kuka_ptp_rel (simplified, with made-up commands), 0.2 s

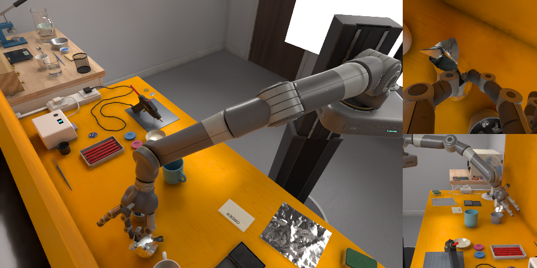R joints 54 86 -38 48 66 58 -13, 438 -722 82, 45 -18 -87, -36 -93 0, 0, tips 0 -16 177, 30 112 167, 0 6 179, -30 110 169. Torso joints 913. Camera 801 -514 889, -73 -1 -68, -6 100 5

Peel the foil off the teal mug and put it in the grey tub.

PTP_REL {A1 -0.71, A2 -4.22, A3 -0.22, A4 4.78, A5 -0.49, A6 0.42, A7 -0.47}
SET_index({index_x 0.0, index_y -5.1, index_z 2.8})
SET_ring({ring_x 0.0, ring_y -1.4, ring_z 0.2})
